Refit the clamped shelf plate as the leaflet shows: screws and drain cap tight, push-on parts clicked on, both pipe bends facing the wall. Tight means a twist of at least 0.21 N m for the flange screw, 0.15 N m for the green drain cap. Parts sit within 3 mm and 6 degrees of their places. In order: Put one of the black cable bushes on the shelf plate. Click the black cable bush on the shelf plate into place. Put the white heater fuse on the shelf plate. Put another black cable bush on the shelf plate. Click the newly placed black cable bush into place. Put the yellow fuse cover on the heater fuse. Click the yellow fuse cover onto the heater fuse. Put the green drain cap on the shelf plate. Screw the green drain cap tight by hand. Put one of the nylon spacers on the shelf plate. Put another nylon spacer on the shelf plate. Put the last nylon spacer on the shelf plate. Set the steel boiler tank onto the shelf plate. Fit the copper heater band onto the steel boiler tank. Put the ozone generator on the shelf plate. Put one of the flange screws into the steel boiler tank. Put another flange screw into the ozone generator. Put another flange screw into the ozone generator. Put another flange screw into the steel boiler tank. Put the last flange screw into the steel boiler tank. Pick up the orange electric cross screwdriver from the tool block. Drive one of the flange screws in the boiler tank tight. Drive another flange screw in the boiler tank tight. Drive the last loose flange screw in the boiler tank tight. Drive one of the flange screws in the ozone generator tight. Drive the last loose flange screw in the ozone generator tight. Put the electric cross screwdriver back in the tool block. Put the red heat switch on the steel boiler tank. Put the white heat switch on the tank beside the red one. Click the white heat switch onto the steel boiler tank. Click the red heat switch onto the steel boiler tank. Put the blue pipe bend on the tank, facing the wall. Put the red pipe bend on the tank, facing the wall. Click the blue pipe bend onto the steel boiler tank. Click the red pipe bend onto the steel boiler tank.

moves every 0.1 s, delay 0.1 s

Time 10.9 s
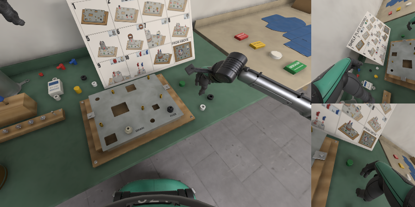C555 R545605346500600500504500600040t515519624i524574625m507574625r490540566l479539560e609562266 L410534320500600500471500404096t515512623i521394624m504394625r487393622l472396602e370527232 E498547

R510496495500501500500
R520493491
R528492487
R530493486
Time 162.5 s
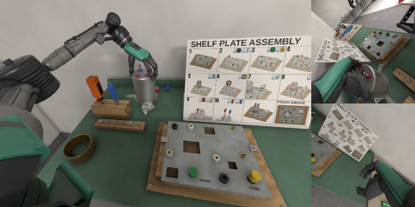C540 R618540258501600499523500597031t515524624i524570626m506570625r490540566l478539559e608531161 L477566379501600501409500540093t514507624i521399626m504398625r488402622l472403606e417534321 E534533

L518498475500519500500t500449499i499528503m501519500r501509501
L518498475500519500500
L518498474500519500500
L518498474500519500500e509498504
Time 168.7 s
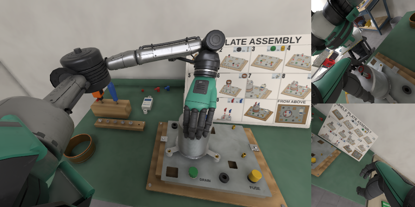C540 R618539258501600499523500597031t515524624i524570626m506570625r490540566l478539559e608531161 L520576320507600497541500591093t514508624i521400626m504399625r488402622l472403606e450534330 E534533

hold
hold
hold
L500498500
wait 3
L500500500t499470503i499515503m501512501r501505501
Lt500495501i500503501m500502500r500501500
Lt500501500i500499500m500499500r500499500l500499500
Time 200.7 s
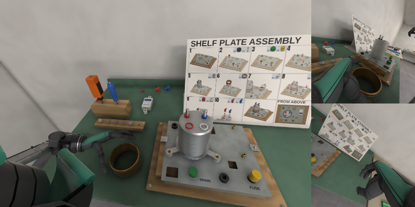C540 R618539258501600500523500597031t515524624i524570626m506570625r490540566l478539559e608531161 L457608313575551457440524424096t515526615i521381618m504379617r487379612l472383592e381554247 E534533

L504507499497499508500i500496497
L505509499496499510500i501496497
L505509499496500510500i501497497
L504507500497500508500i500497497
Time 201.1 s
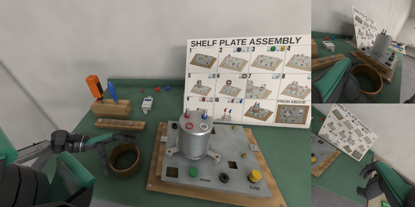C540 R618539258501600500523500597031t515524624i524570626m506570625r490540566l478539559e608531161 L458611312569557455438513422096t515526615i521381618m504379617r487379612l472383592e380551249 E534533

L503504500498500505500i500497497
Li500496497
L500500500499500501500i500496496
Lt500498501i500502500m500502501r500501501
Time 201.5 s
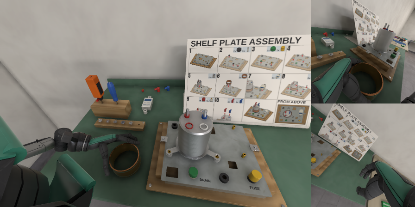C540 R618539258501600499523500597031t515524624i524570626m506570625r490540566l478539559e608531161 L459613312565560453437507422096t515526615i521381618m504379617r487379612l472383592e379547253 E534533

L500500500t500494503i500513506m500506504r500505503l500503503
Lr500505503
Lt500497502m500505503r500505503l500504503
Lt500502499m500505503r500504503l500504504
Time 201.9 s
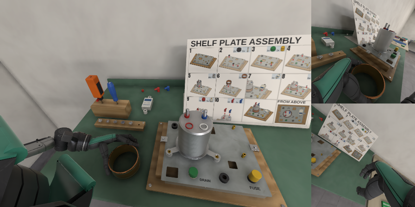C540 R618539258501600499523500597031t515524624i524570626m506570625r490540566l478539559e608531161 L459613312565560453438506422096t515524616i522391623m504385620r487383615l472385595e379547253 E534533

Lm500505503r500503503l500504504
Lm500505503r500504503l500506504
Lm500505503r500505503l500504503
Lm500505502r500506503l500505503
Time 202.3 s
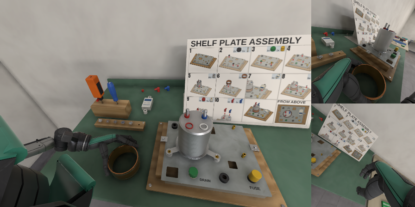C540 R618539258501600499523500597031t515524624i524570626m506570625r490540566l478539559e608531161 L459613312565560453438506422096t516526615i521393624m504391624r487388619l472393601e379547253 E534533

Lm500506501r500506502l500505503
Lm500505500r500505501
Lm500504500r500504500l500505502
Lm500505500r500505500l500504502
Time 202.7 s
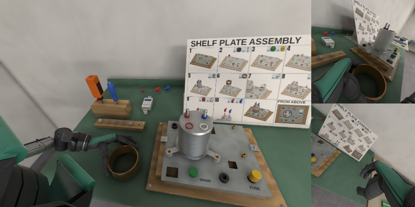C540 R618539258501600499523500597031t515524624i524570626m506570625r490540566l478539559e608531161 L459613312565560453438506422096t516526615i521394624m504398625r487395621l472400605e379547253 E534533

Lm500505500r500505500l500505502
Lt499500499m500505500r500505500l500505502
Lt499501499m500505500r500505500l500505502
Li500502501m499500500l499498499
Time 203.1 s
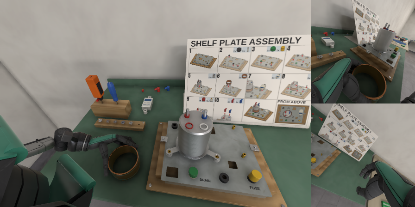C540 R618539258501600500523500597031t515524624i524570626m506570625r490540566l478539559e608531161 L459613312565560453438506422096t515530613i521394624m504403625r487402621l473409609e379547253 E534533

Lt500492505i500506502m500501500l499493497
Lt501485508i500508503m500503500
Lt501482508i500510503m500505500
Lt501485506m500506500
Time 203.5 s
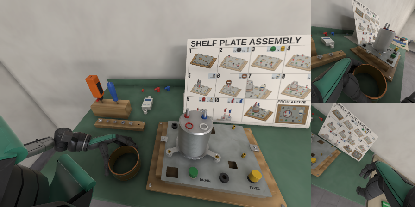C540 R618539258501600500523500597031t515524624i524570626m506570625r490540566l478539559e608531161 L459613312565560453438506422096t515525616i521398625m504404625r487404621l473407608e379547253 E534533

Li500507501l499497499
Lt500497502r500501500
Li500505501m500501500l500498499
Lt500497501i500505501m500502500r500502500l500501500
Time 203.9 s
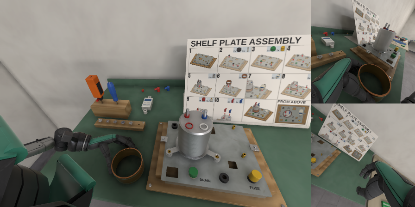C540 R618539258501600499523500597031t515524624i524570626m506570625r490540566l478539559e608531161 L459613312565560453438506422093t516515620i521405627m504409625r487405621l472404607e379547253 E534533

Lt500495501i500506501m500503500r500503500
Lt500493502i500507501m500504500r500503500l500502501
Lt501491502i500508500r500503500l500502501
L503500499t500491502i499510500m500504499
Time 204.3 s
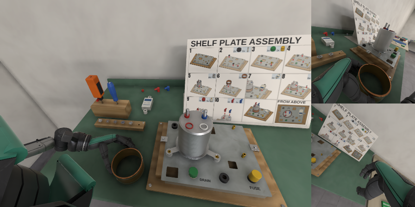C540 R618539258501600499523500597031t515524624i524570626m506570625r490540566l478539559e608531161 L459613312565560453437506422090t516514621i521405627m504410625r488408621l472406607e379547253 E534533

L506499499i499511501m500505500r500502500
L508499499t499489502i500517499m500510499r500504500l500504501
L508499498t499488503i500517500r500505500l500505501
L508499498t498488502
